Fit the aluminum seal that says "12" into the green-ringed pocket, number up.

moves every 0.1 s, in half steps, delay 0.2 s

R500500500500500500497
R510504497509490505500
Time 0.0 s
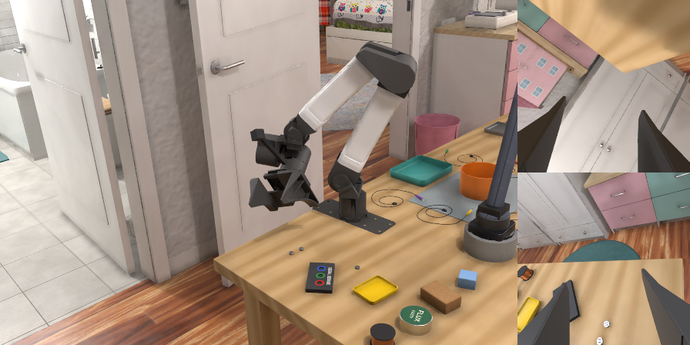C524 R496627500467537413414526543075 L607629383432552449572536441075

R527512491523474512494
R547520489540452520500
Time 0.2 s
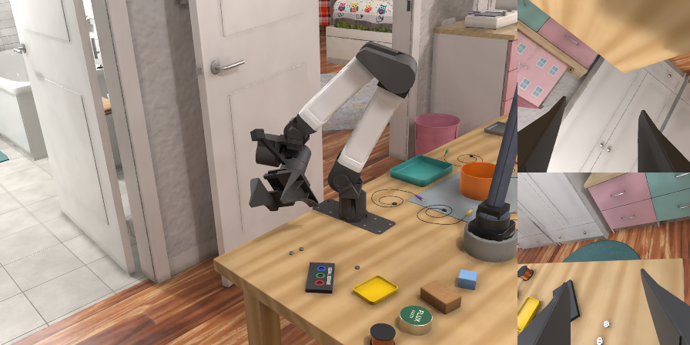C524 R496627500467537413413525543072 L607629383432552449572536441075

R561524489556434532494
R567526491563422541500
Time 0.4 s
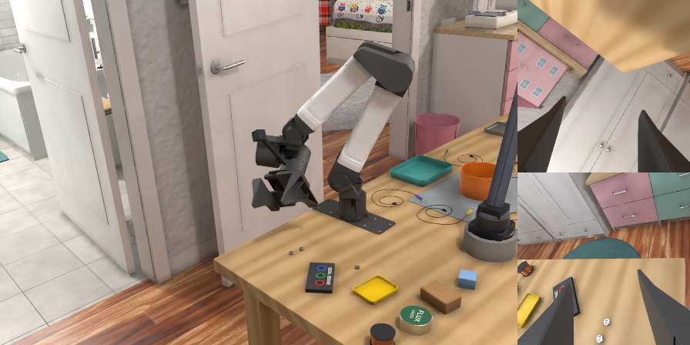C524 R497627499472540413410521539067 L607629383432552449572536441075

R567528491563418545495
R561528491562418548500
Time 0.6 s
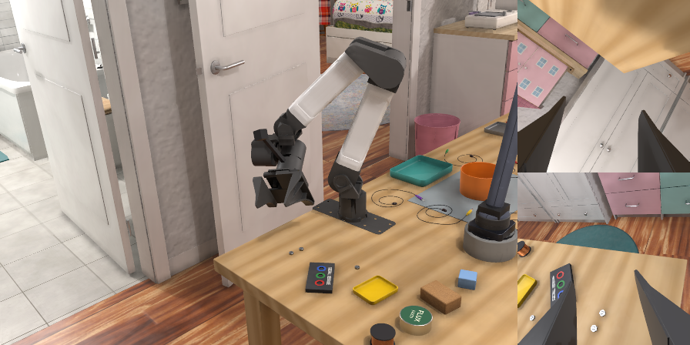C524 R500628498481549415404508527061 L607629383432552449572536441075

R551524492560420550495
R538522494556422556500
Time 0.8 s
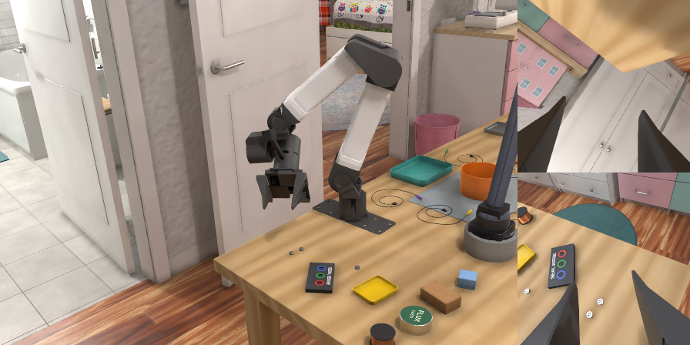C524 R504629497490559420401494508056 L607629383432552449572536441075

R526520495553422565494
R518518496550424569500
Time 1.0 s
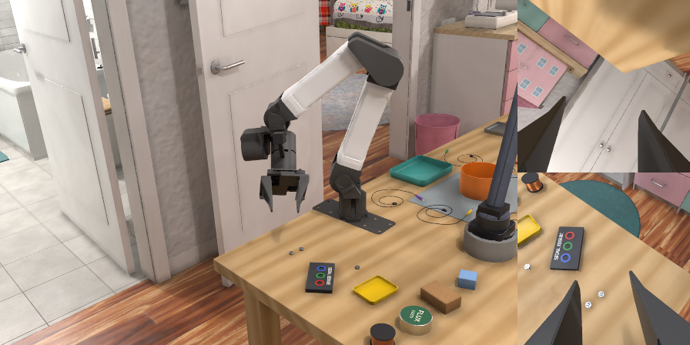C524 R507631495497567426402483488051 L607629383432552449572536441075

R515518494548424569495
R515518492544424570500
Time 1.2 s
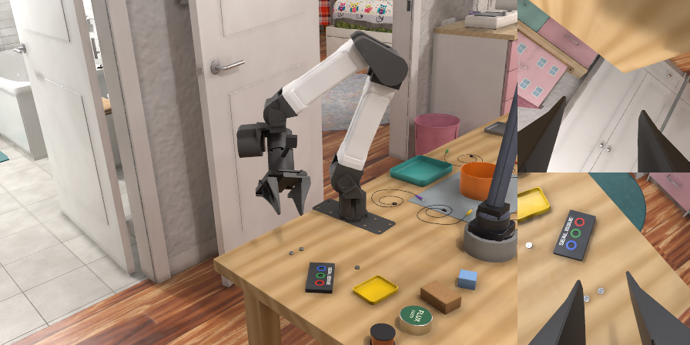C524 R510632494501574433409472468045 L607629383432552449572536441075

R513518491542424572495
R509516487538426574500
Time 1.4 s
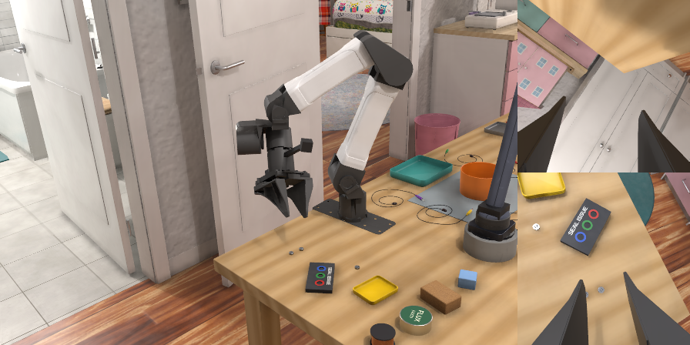C524 R513633492503580440421465449040 L607629383432552449572536441075

R506516485534426575494
R506520483532428573500
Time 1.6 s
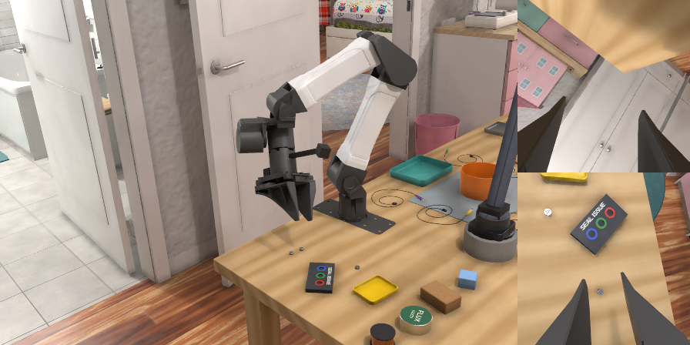C524 R516634491502585447438460432035 L607629383432552449572536441075

R508528485530428571495
R510532485528428571500
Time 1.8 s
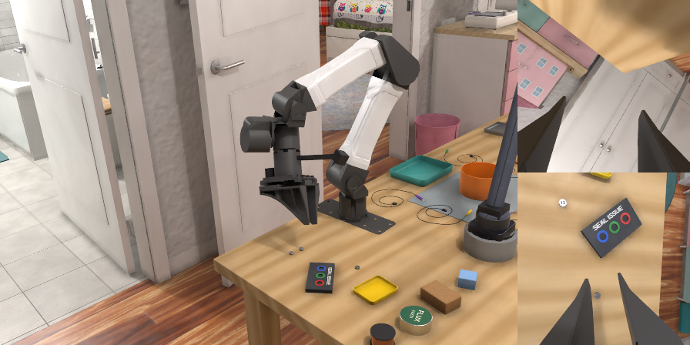C524 R519636489499588453459457420029 L607629383432552449572536441075

R508532485526428572500
R508532485524430574500
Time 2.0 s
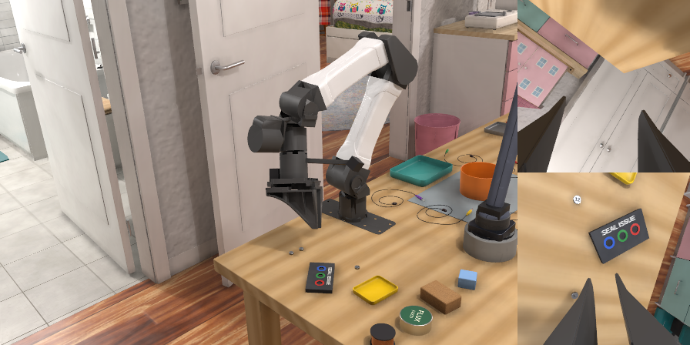C524 R522637487495590457482457411024 L607629383432552449572536441075

R508530483520430574500
R508528477516430577500
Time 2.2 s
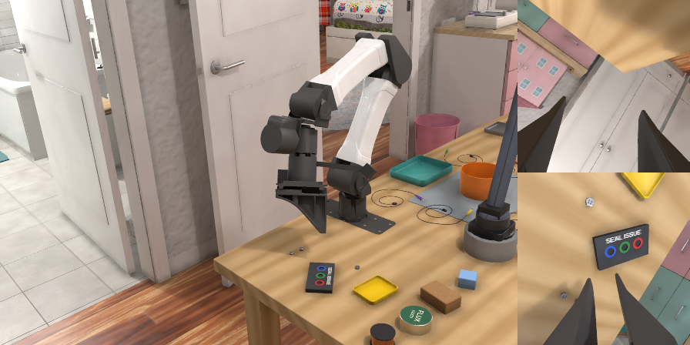C524 R525639486490591460505461408024 L607629383432552449572536441075

R507526471512430577497
R507532471510434573500
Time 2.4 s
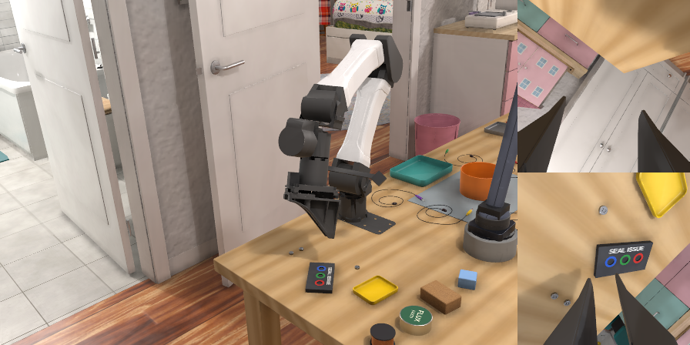C524 R528641484483591461529467410024 L607629383432552449572536441075

R505536471509438567500
R506538477509446559500
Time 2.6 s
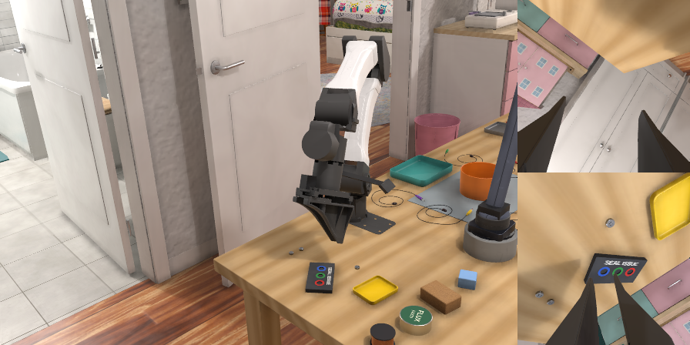C524 R531643482477589460550475417021 L607629383432552449572536441075

R506536483505454550500
R505532489504466538500
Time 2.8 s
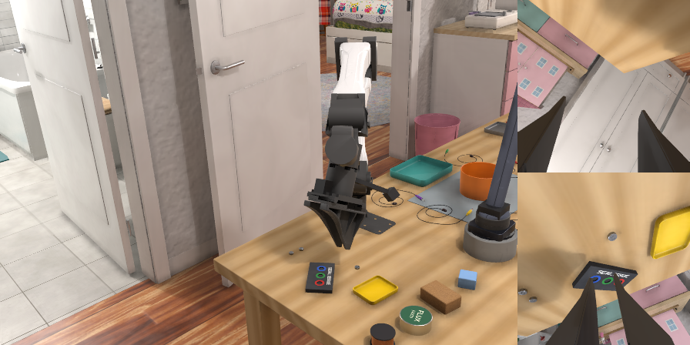C524 R534646480472586458565484426021 L607629383432552449572536441075

R502524498503476526500
R498516500502486518500
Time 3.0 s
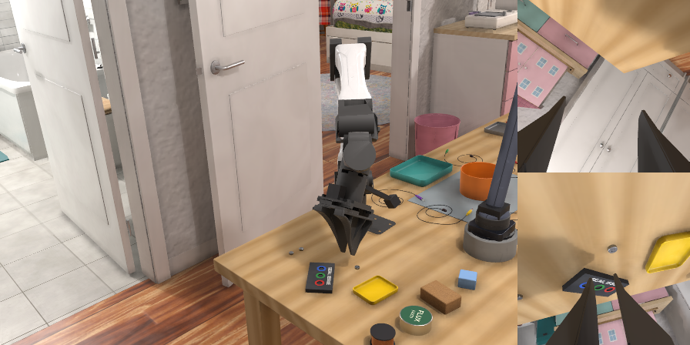C524 R536649480470584456574492433021 L607629383432552449572536441075

R496512500501492510500
R496510500
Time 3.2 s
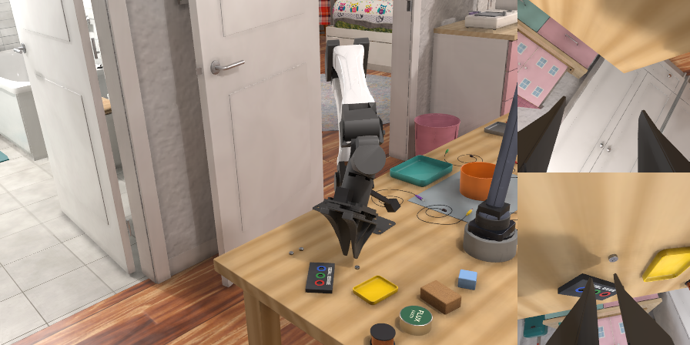C524 R536650480468584455577495437021 L607629383432552449572536441075

hold
R496508500
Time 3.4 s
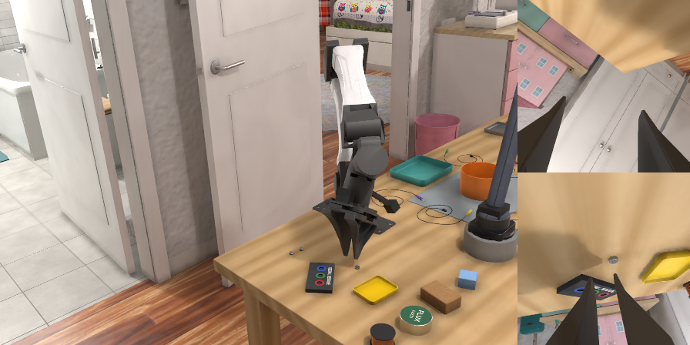C524 R536650480468583455578496437021 L607629383432552449572536441075

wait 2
R498508484499496506500
R501510472497494510500
R506514465499490510500
R508516467499490512500
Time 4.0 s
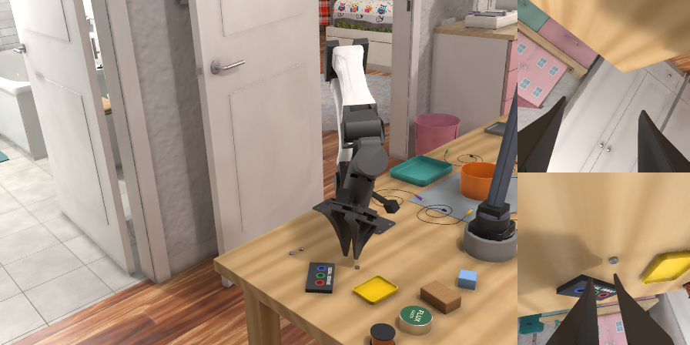C524 R536650480468583455578496438021 L607629383432552449572536441075

R505514475499492510500
R502510484501494508500
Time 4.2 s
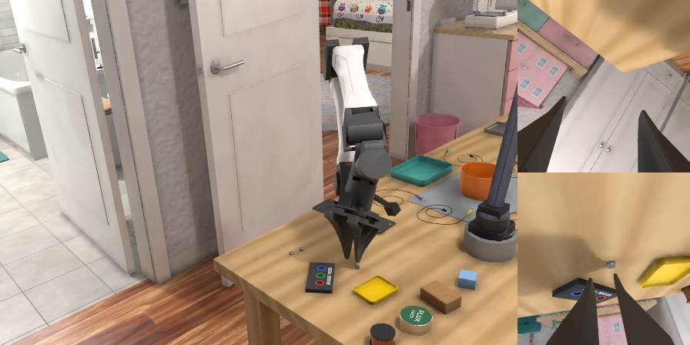C524 R537652478468584455580498440021 L607629383432552449572536441075

R497506490
R495504494
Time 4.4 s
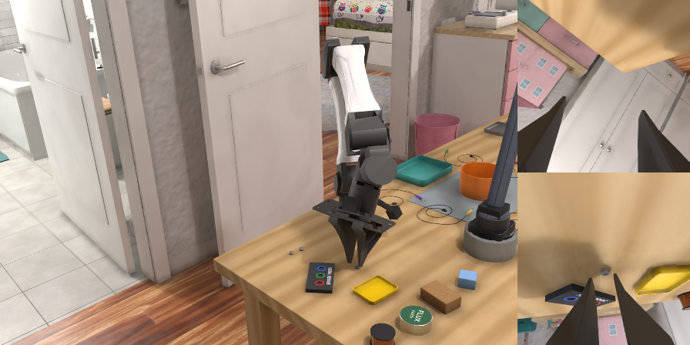C524 R538653477468584456581500442021 L607629383432552449572536441075

R496500496498498504500
R498500498
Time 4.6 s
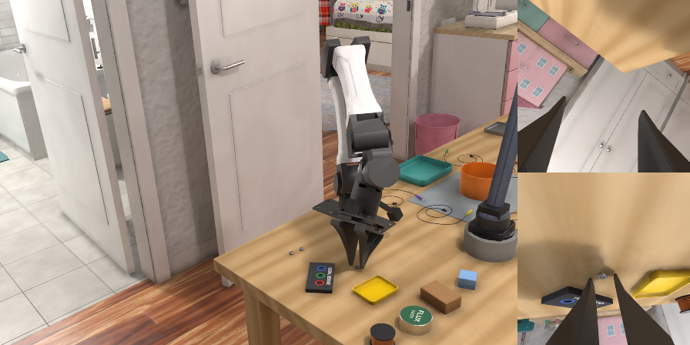C524 R539654477468584456581501442021 L607629383432552449572536441075

R498500498500498502500
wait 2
R498500498500498502497
hold
R498500498498498502497
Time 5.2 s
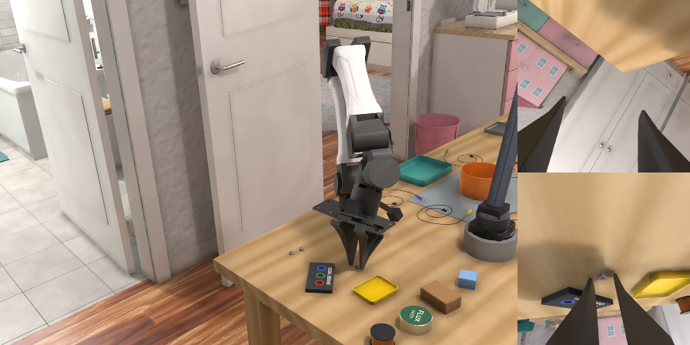C524 R538654477468584456581501442020 L607629383432552449572536441075

R498500498498498502497
R498500498498498502497
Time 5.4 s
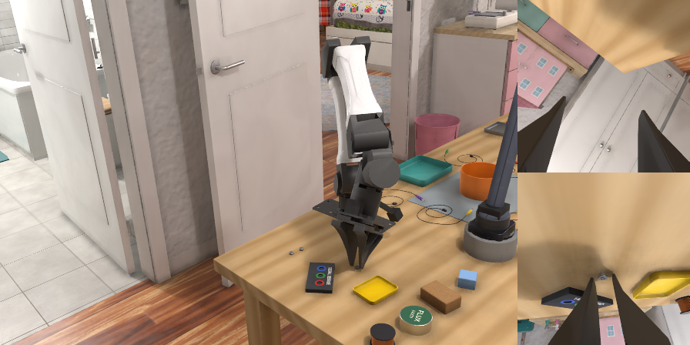C524 R538654477468584456581501442017 L607629383432552449572536441075

R498500498500498502497
R498500498500498502497
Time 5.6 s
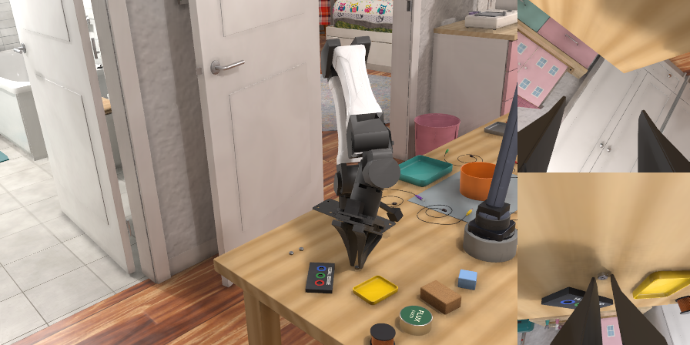C524 R538654477468584456581501442014 L607629383432552449572536441075

R498500498500498502497
R498500498500498502497
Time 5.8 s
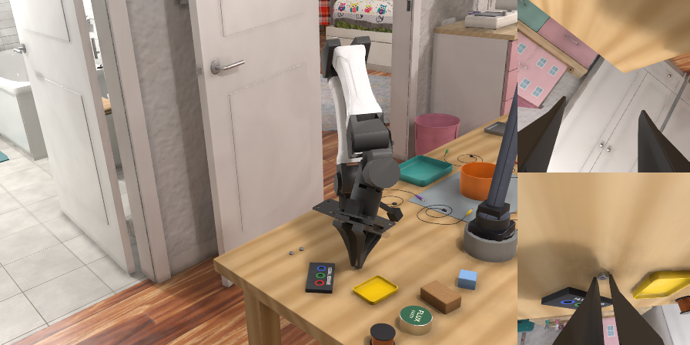C524 R538654477468584456581501442011 L607629383432552449572536441075

hold
R498498496498498502500
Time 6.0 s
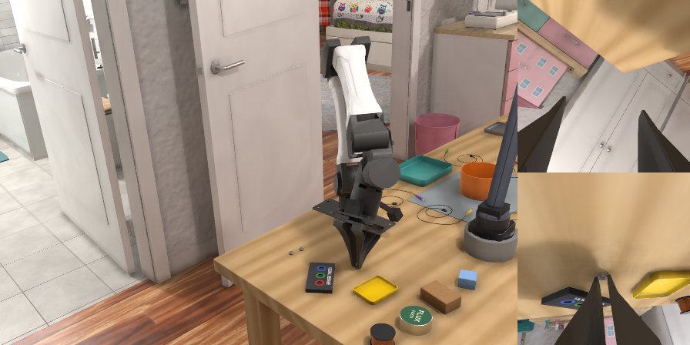C524 R538654477468584456581501442009 L607629383432552449572536441075

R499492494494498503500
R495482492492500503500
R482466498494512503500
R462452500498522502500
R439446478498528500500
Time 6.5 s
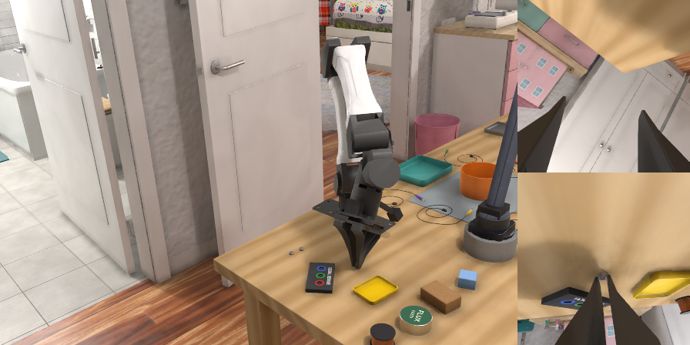C524 R538653477468584456581500442009 L607629383432552449572536441075

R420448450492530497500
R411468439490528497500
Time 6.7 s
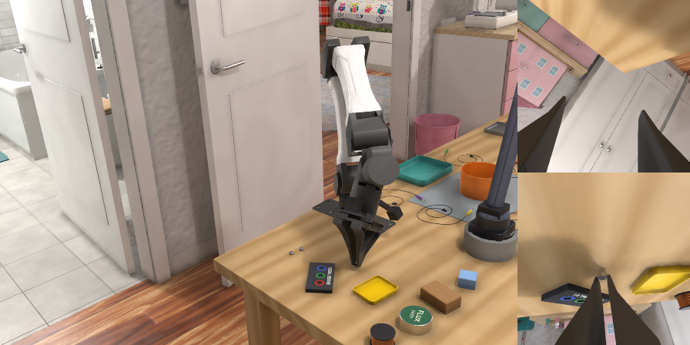C524 R536651477466583456579500439009 L607629383432552449572536441075

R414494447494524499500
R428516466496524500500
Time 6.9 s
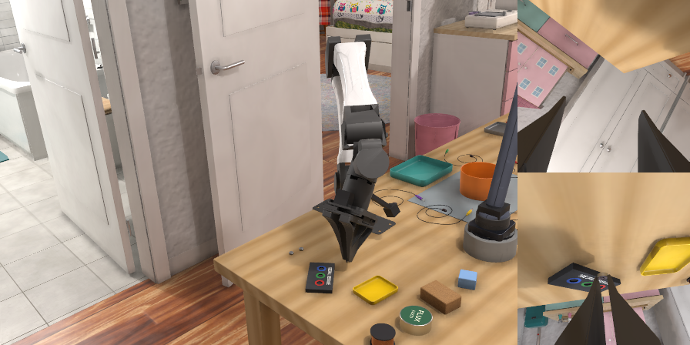C524 R530647474462582458572498430010 L607629383432552449572536441075

R442524482498522502500
R463520492498516502500
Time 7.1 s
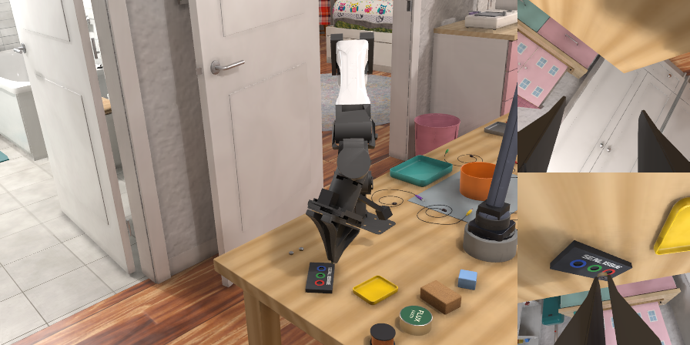C524 R523648472459583463566499425009 L607629383432552449572536441075

R479512496498510502500
R490508497
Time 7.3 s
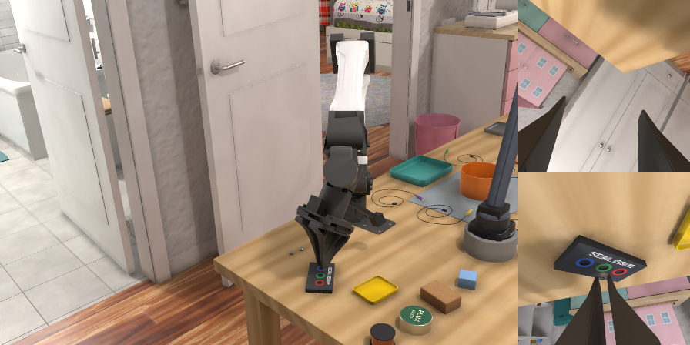C524 R519650472457584466562500421009 L607629383432552449572536441075

hold
hold
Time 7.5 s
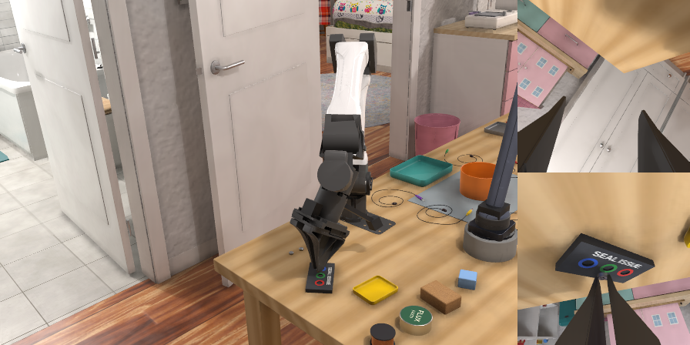C524 R518651472456583467560500420009 L607629383432552449572536441075

R495506490498502504500
R496504482497498506500
R498504480
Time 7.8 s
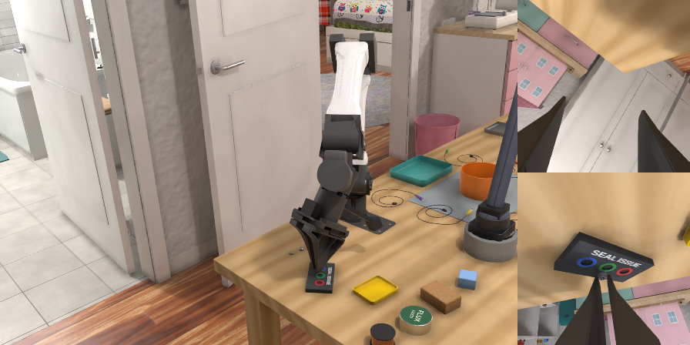C524 R518650472456583466560500420009 L607629383432552449572536441075

R498504482497498506500
R498504486499498506500
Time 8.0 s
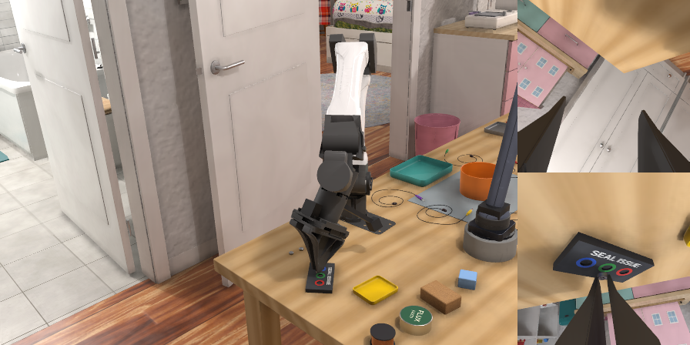C524 R518651471456583466561500421009 L607629383432552449572536441075

R497504490
R495502494
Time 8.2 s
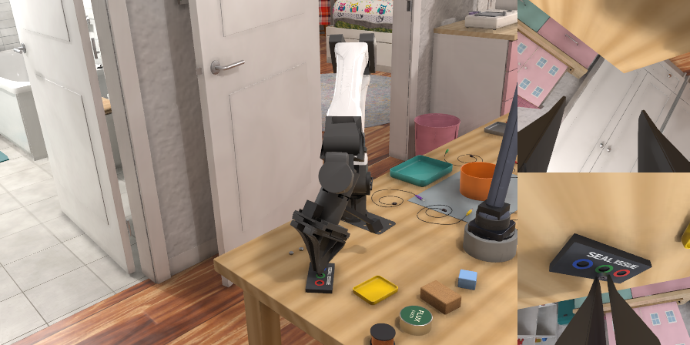C524 R519651470456583465562500421009 L607629383432552449572536441075

R496502496498502502500
hold
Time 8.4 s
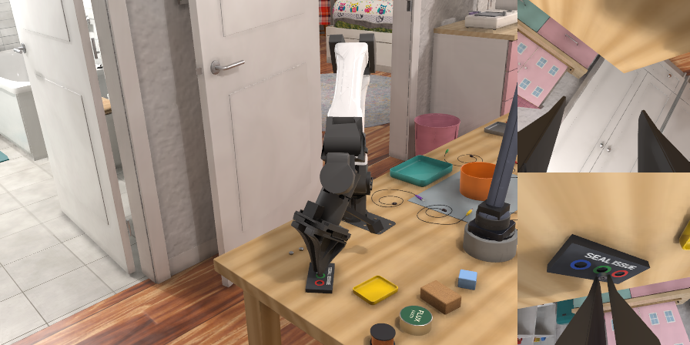C524 R519651470456583465562500421009 L607629383432552449572536441075

hold
R505502493498498496500
R511502491497496492500
hold
R507502491498498496500
hold
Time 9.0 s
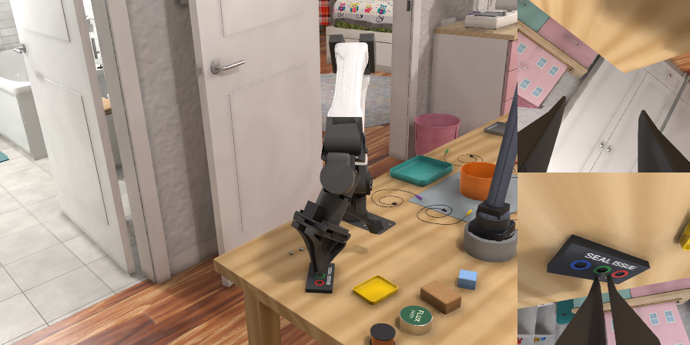C524 R519651470456583465562500422009 L607629383432552449572536441075

R503500494
hold
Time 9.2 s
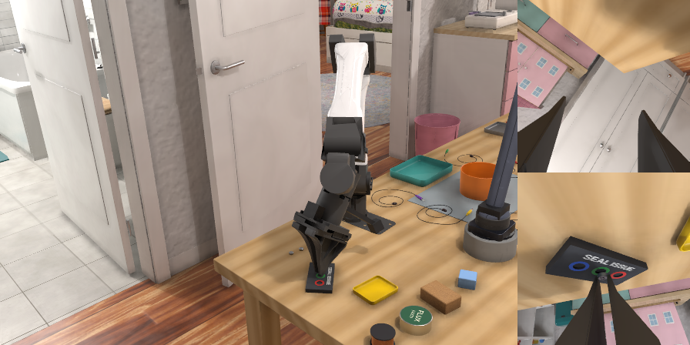C524 R519651470457583465562499422009 L607629383432552449572536441075

hold
R496498496500502502500
R490498499501504506500
hold
R494498499500502504500
R496500498
hold
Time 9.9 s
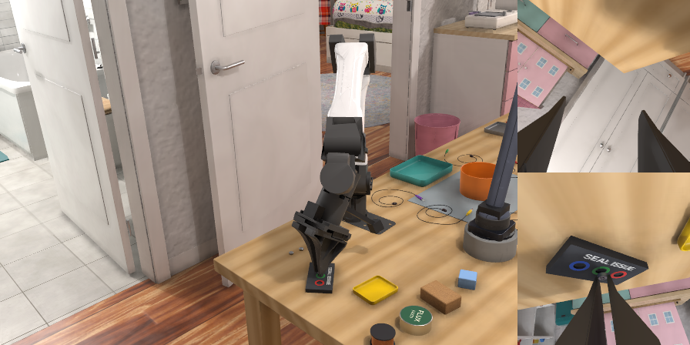C524 R519651470456583465562500422009 L607629383432552449572536441075

hold
R498504498
R498510500502502502500
R498514502504502500500
R498516502506502499500
R498516504506502499500
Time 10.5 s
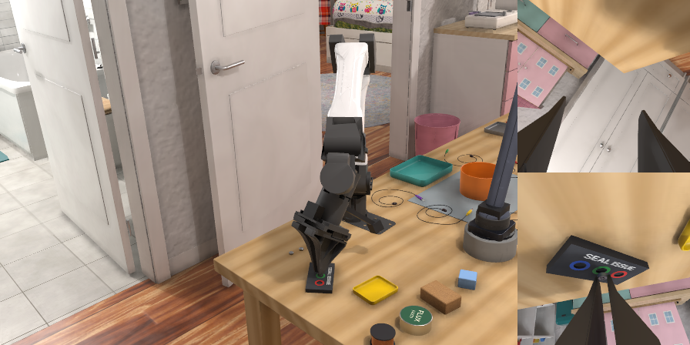C524 R519651470456583466562500422009 L607629383432552449572536441075

R500514502
hold
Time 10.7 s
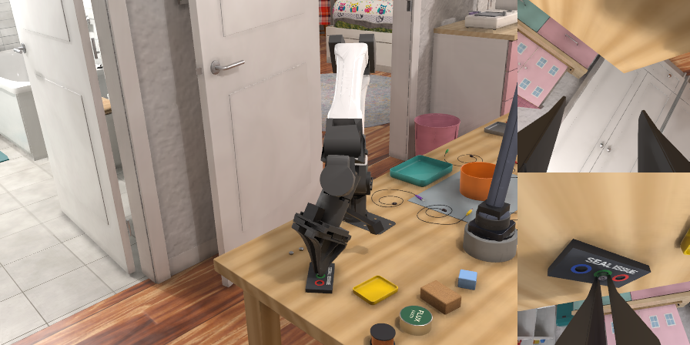C524 R519652470457584467562501422009 L607629383432552449572536441075

hold
R498512502504502500500
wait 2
R498502498500502502507
R495494494496502502500
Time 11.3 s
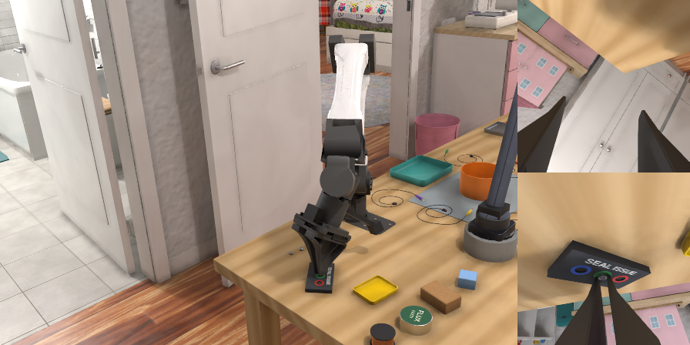C524 R519652470457584467562501422009 L607629383432552449572536441075

R495492494
hold
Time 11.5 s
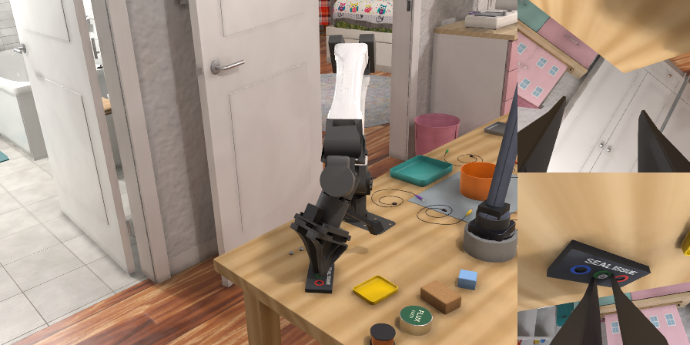C524 R519652470456584466562501422016 L607629383432552449572536441075

hold
R497492494496500502500
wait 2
R497486492492502503500
R497478494
R501462506496502502500
R504444520504502502500
R512422535512502501500
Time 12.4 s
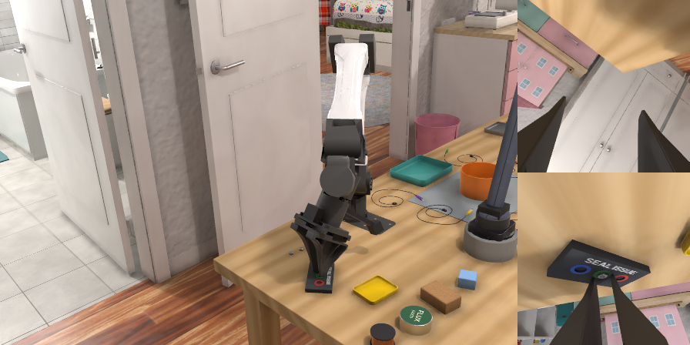C524 R519652470456583466562500422016 L607629383432552449572536441075

R515404543514504500500
R515398547
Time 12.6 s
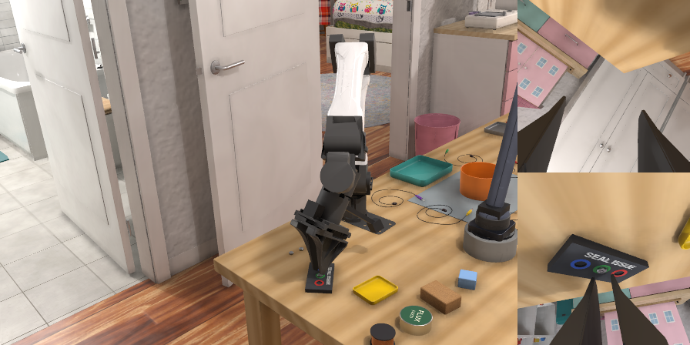C524 R519649471456583466562500422016 L607629383432552449572536441075

R513406549508504501500
R508422539504504502500
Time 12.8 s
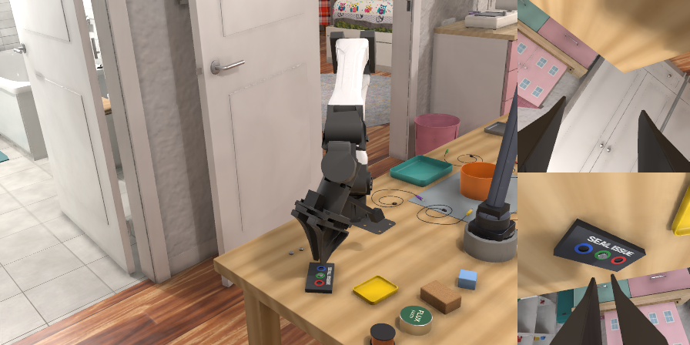C524 R520642471456583466563501422016 L607629383432552449572536441075

R505440526498504502500
R502460516
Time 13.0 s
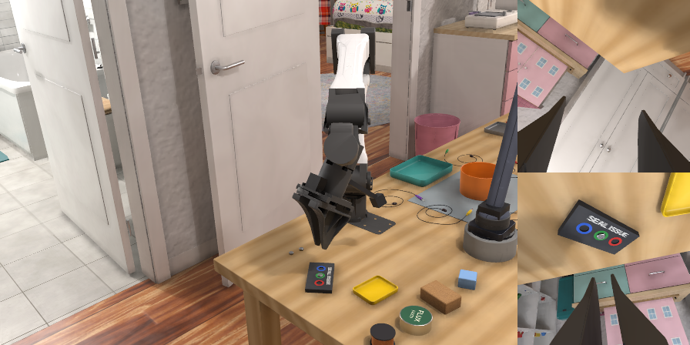C524 R521635473456583466562501422016 L607629383432552449572536441075

hold
R501480506498502502500
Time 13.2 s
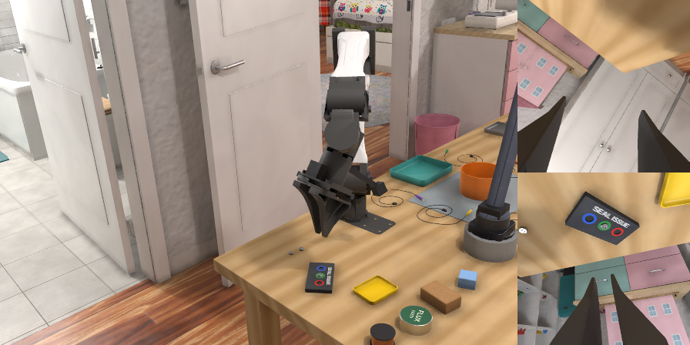C524 R521631475456583466562501421016 L607629383432552449572536441075

hold
hold
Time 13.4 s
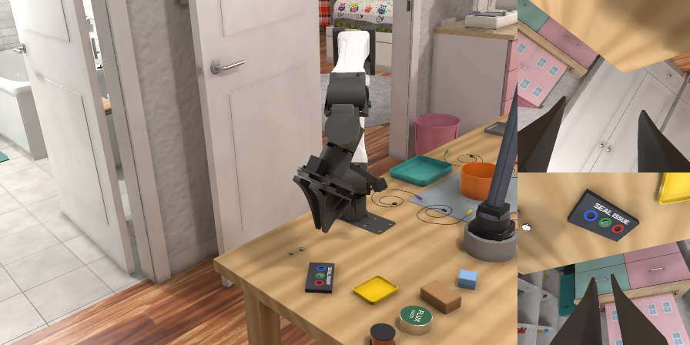C524 R521631476456583466562501421016 L607629383432552449572536441075

hold
hold
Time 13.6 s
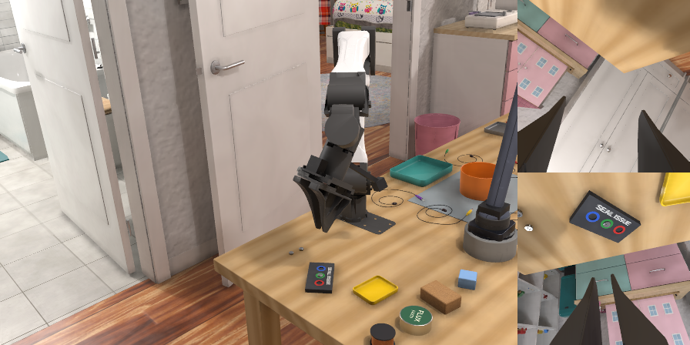C524 R521631476456583467562501421016 L607629383432552449572536441075

hold
hold
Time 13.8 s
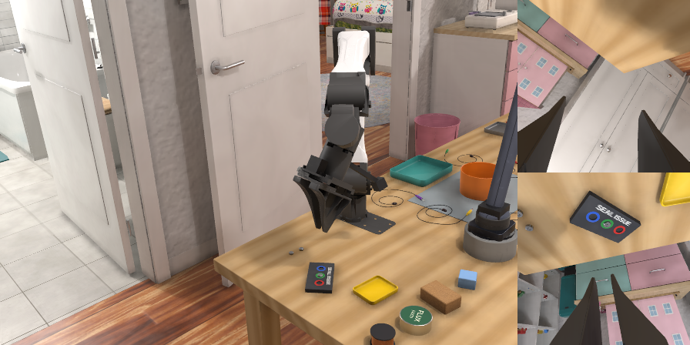C524 R521631476456583467562501421016 L607629383432552449572536441075

hold
hold
